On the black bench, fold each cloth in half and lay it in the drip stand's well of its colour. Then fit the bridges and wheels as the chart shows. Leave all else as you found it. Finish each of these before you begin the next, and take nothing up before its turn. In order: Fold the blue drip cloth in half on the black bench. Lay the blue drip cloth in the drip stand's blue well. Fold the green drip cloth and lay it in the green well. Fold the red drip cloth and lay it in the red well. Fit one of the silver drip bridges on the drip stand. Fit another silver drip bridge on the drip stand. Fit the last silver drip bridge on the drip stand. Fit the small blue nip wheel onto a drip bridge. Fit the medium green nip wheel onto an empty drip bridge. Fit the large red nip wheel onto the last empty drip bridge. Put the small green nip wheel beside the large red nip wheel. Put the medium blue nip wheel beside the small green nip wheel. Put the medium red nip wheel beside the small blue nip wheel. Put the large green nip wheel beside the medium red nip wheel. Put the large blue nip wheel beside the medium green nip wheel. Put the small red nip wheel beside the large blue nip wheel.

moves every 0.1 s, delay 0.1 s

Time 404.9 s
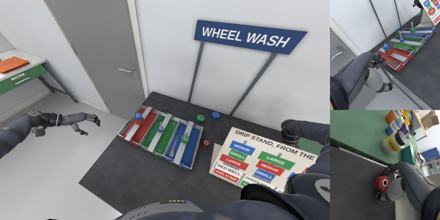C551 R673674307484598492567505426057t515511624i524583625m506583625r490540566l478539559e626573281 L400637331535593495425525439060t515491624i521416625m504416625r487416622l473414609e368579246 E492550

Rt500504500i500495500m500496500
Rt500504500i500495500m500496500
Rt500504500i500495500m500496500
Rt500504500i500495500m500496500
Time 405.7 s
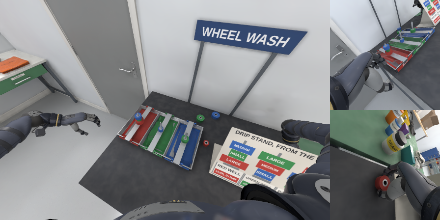C551 R673674307484598492567505426042t515516624i524574626m506573625r490540566l478539559e626573281 L400637331535593495425525439060t515491624i521416625m504416625r487416622l473414609e368579246 E492550

Rt500509499i499498499m501500500r500500499
Rt501514498i500495499m500498499r500500497l501500497
Rt501515498i500494499m500495499
Rt501512498i500493499r500500497
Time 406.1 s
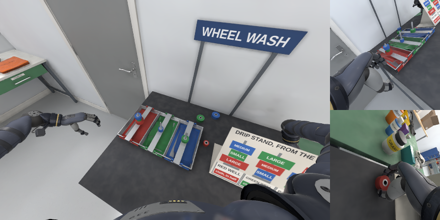C551 R673674307484598492567505426039t515519624i524574625m506573625r490540564l479539557e626573281 L400637331535593494425525439060t515491624i521416625m504416625r487416622l473414609e368579246 E492550

Rt501512498i499492499m500493498r500500497l501501497
hold
Rr500500497
Rt501511498i499493499m499495499r500500497l500500498
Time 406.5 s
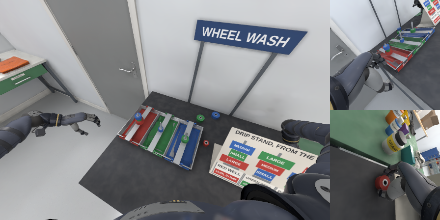C551 R673674307484598492567505426039t515519624i524574625m507573625r490540561l479540554e626573281 L400637331535593495425525439060t515491624i521416625m504416625r487416622l473414609e368579246 E492550

Rt501509499i499494499m499496499l500500498
Rr500501497l500500498
Rl500501498
Ri500495499
R500496500
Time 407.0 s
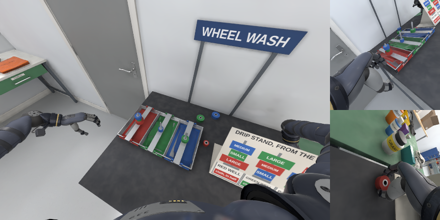C551 R673675307484598492567505426039t515519624i524574625m506573625r490541557l479540552e626573281 L400637331535593495425525439060t515491624i521416625m504416625r487416622l473414609e368579246 E492550

R500487500r499501499l500501499
R500478500500499500500
R499472501500497500500
R494473504500494500500t501511498i499494499r500502499
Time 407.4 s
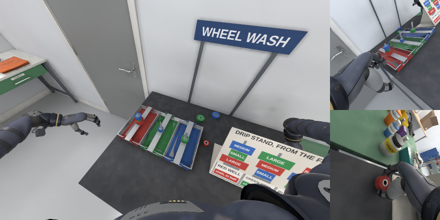C551 R673668307484598492568505427039t515519624i524574625m506573625r490541556l478541551e629566276 L400637331535593494425525439060t515491624i521416625m504416625r487416622l473414609e368579246 E492550

R487478511500489500500t501512498i499493499m500495499
R480483518500486501500t501513498
R474487524499486501500
R469489526499485500500
